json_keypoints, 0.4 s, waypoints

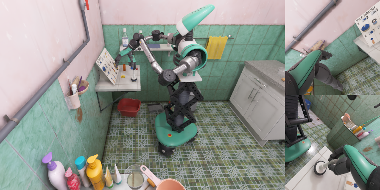R 487 -173 972, -3 0 -100, -21 98 0, 7, tips 15 36 124, 24 56 125, 6 60 126, -10 41 57, -22 41 51. L 538 203 1195, 0 0 -100, -100 0 0, 96, tips 15 12 123, 21 -106 124, 4 -106 125, -13 -107 122, -28 -104 102. Base. Camera 435 1240 1660, -2 -81 -59, -100 2 1
{"right": {"points": [490.3, -173.2, 1091.6, 489.5, -186.6, 971.6, 483.9, -160.2, 971.8], "thumb": [14.8, 36.1, 123.9], "index": [23.7, 55.9, 124.9], "middle": [5.7, 60.3, 125.6], "ring": [-10.2, 41.2, 56.9], "little": [-21.7, 41.5, 51.4]}, "left": {"points": [538.0, 203.3, 1315.4, 479.5, 203.1, 1195.6, 595.5, 203.1, 1195.2], "thumb": [15.1, 12.0, 123.1], "index": [21.1, -105.7, 124.2], "middle": [4.0, -106.2, 125.3], "ring": [-12.5, -106.9, 121.5], "little": [-28.1, -104.4, 102.2]}, "base": [0.0, 0.0, 0.000]}

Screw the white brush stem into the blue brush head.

{"right": {"points": [489.2, -175.1, 1091.6, 481.2, -179.7, 971.6, 492.3, -163.1, 971.8], "thumb": [16.2, 44.7, 121.3], "index": [22.9, 54.5, 124.4], "middle": [5.6, 54.1, 123.4], "ring": [-9.6, 40.8, 57.5], "little": [-21.2, 40.8, 52.2]}, "left": {"points": [538.0, 203.2, 1314.6, 479.7, 203.1, 1194.7, 595.7, 203.2, 1194.5]}, "base": [-0.2, -0.2, 0.000]}
